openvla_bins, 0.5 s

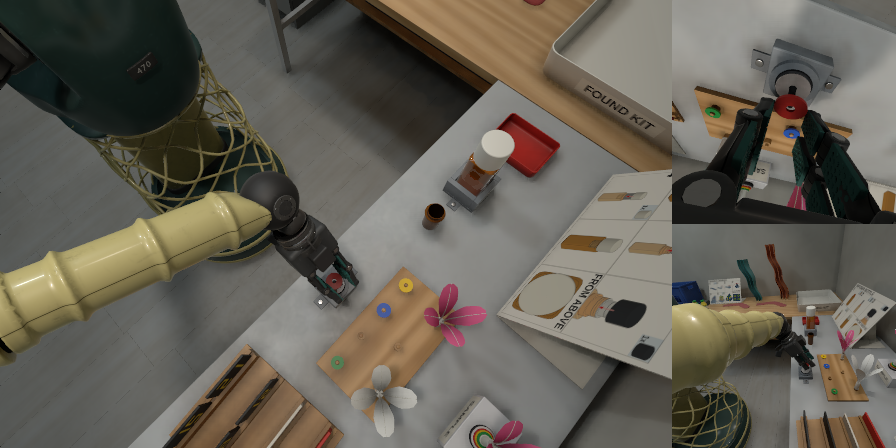R 3 108 705, 43 62 66, 68 -70 21, 31. Camera 784, -5 -34 -94

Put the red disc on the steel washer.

129 134 145 128 128 128 63
